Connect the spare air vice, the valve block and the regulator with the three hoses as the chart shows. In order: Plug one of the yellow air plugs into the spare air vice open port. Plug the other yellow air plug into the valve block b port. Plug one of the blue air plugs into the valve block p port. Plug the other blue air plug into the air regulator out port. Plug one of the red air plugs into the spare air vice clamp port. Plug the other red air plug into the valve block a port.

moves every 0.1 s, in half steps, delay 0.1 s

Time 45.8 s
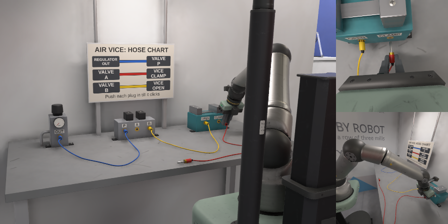C512 R571600652483590540591500541014e594513545

R493498513
R494500514
R494500514
R492500515
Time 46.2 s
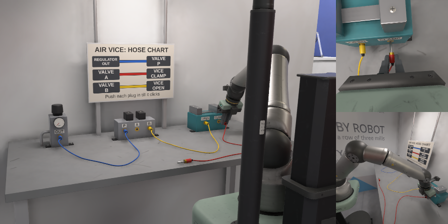C512 R570599655483590540591500541014e593515547

R491500518
R490500521
R489500522
R488500524
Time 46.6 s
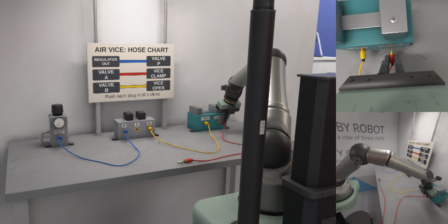C512 R568599658483590539591500541014e591518550

R490500523
R489500526
R490500523
hold
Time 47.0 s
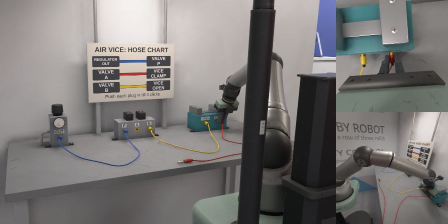C512 R567599661483591538591500541014e589521553

R494500514
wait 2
R496500506
R499500498
R501500497
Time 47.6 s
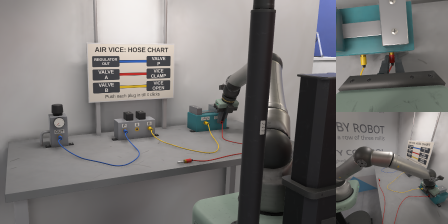C512 R567599661483590539591500540014e590520552

hold
hold
R499500498500500500514
hold
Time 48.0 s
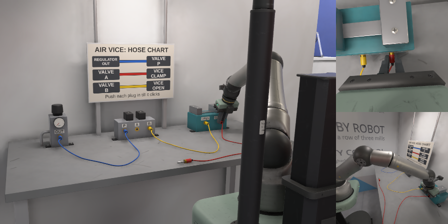C512 R567600661483590540592500540019e590520552

hold
hold
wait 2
R501488488
R500478473
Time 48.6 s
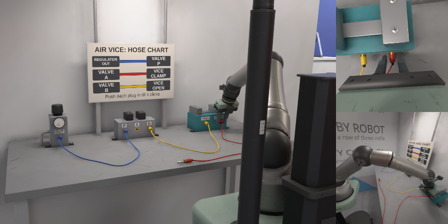C512 R567599660483590540591500540028e590518551

R495472455500496500500
R489474438497490499500
R477476415495482496500
R468480397495472494500
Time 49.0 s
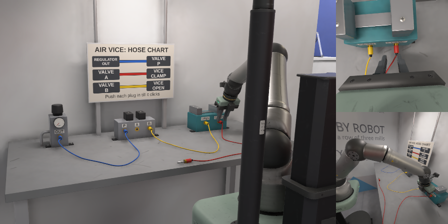C512 R566593649481590538589499545028e591507541

R462484391492464493500
R460490388492458493500
R457494385492452493500
R457496385493448495500
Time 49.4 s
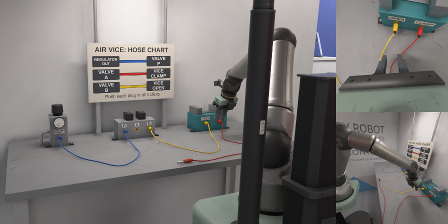C512 R557591625477593529573497568028e593497527

R456498388491446496500
R453500387492444497500e517480458
R451502388494442501500
R453504387495440503500
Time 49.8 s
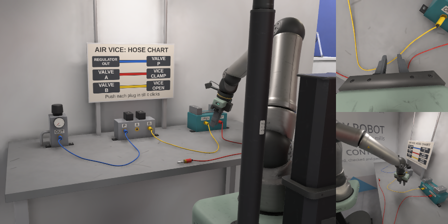C512 R548590600471595514540499592028e595491517

R451506388496440505500
R451506388496442506500
R451508388496446506500
R451512390497448508500
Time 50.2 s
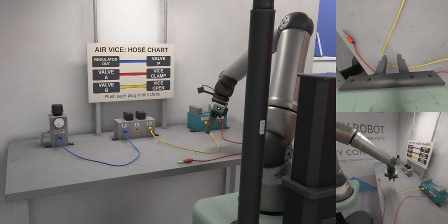C512 R538592575466594498497501600028e597489510

R451516395497454511500
R453518403497460511500
R458520418498468510500
R466520439499478507500
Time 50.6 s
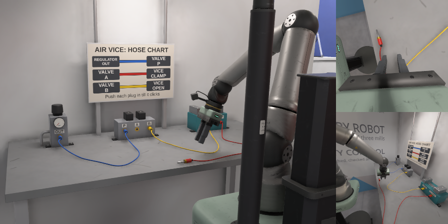C512 R527596553463592485465501594028e599489508

R475520459500486504500
R484518477499492503500
R493510490499496503500
hold
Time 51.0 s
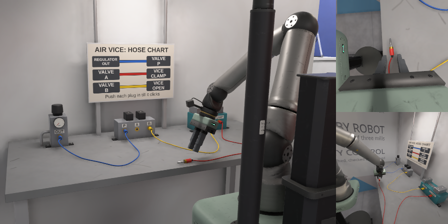C512 R523600545462590481456500590028e599490511

hold
hold
R495512498
R489524497500498500500
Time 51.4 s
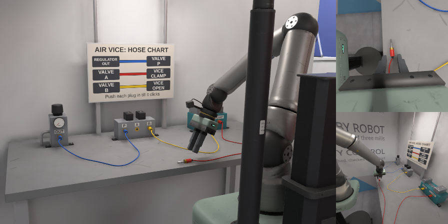C512 R522601545461590481456500590028e599490512

R486532494500496500500
R485532492
R487528493500498500500
R491522496
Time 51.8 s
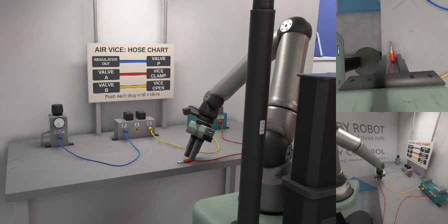C512 R519607543462590480454500589028e598493519

hold
hold
R500500500
hold
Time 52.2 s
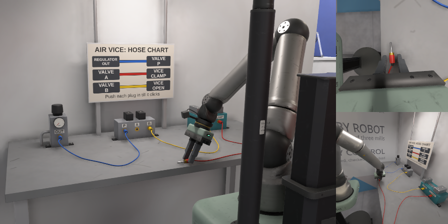C512 R518609543462590480454500589028e597494520

R500500500500500500472
hold
hold
hold
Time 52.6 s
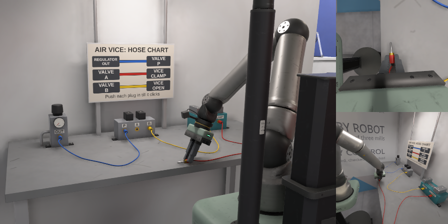C512 R518609543462590480454500589014e597494520

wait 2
R499484503501504497500
R495464507501508497500
R481444521500518496500
R466436540500532491500
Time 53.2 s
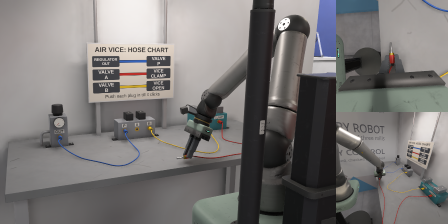C512 R517602545463591483461501592014e594490514

R449442558501546488500
R436454573501558488500
R433470579502562490500
R435482578503564492500
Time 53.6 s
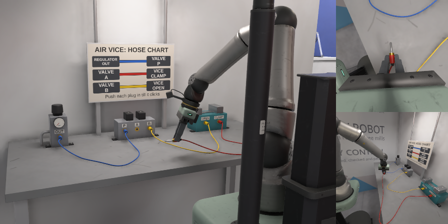C512 R504591560467594498500502600014e579486510

R439492578504566495500
R441500578505566497500
R442508575506564499500
R441512578508564503500
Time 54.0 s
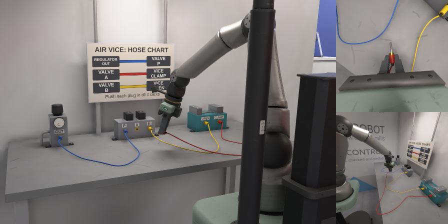C512 R490591577473595516548499588014e565488516

R441518582509564504500
R442522584510562506500
R447528581508554507500
R454528573509544509500
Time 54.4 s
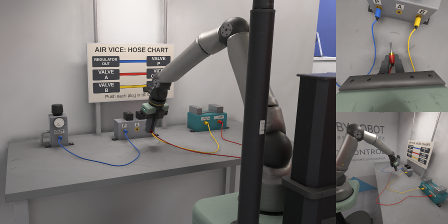C512 R478595594480593532582498558014e548495523

R466526560508532507500
R475520547505522504500
R485514537504514503500e481526523
R490510528e489518519
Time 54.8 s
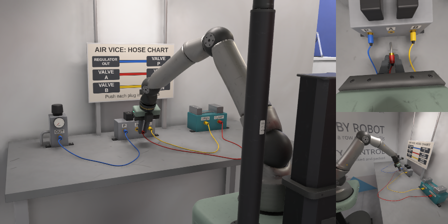C512 R471599605483591539591500541014e539502528

R497504515501502502500
hold
hold
R500500500
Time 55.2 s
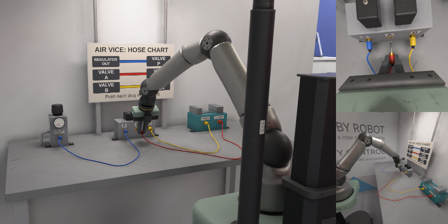C512 R471599607482590539591500541014e539503529

R498500501
R496500506
R495500512
R494500514
R494502514
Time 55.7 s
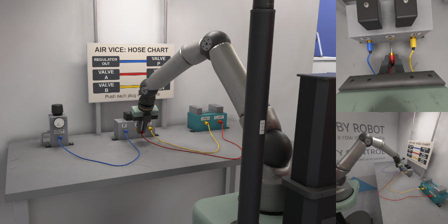C512 R470599609482590539591500541014e538504530

R493502517
R492500520
R490500521
R490500521
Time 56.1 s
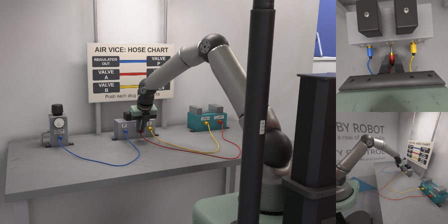C512 R468599613483590539591500540014e537507533

R490500523
R491500522
R490500523
R490500523
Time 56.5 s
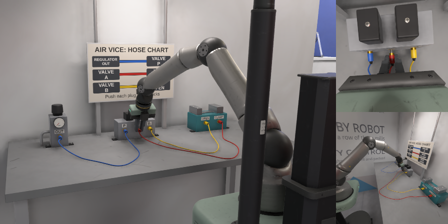C512 R467599616483591538591500541014e536510535

hold
hold
R497500504
R500500500
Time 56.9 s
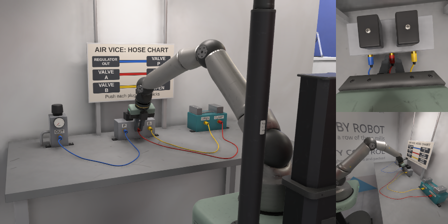C512 R466599617483591538591500540014e535510536

R501500497
hold
hold
R501500497500500500515
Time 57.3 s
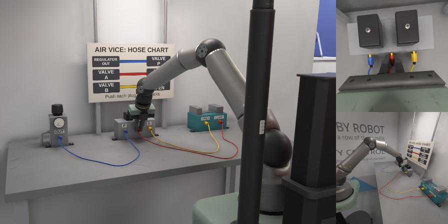C512 R466599617482590539591500541014e536510535

hold
hold
hold
R503492496
